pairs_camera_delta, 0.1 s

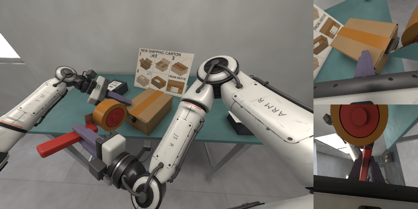R -234 85 317, -85 -35 39, -18 89 41, 22. L -145 -8 535, 74 37 57, 5 81 -59, 0. Base. Camera 1285, 0 -76 -65

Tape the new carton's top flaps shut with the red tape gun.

R: position x=+2 y=+9 z=+13 rotation rx=+0.5 ry=+0.3 rz=-0.4 grip=-22 | L: position x=+0 y=+5 z=+4 rotation rx=-0.5 ry=-0.5 rz=+0.5 | base forward=+0 left=+0 turn_left=+0.0
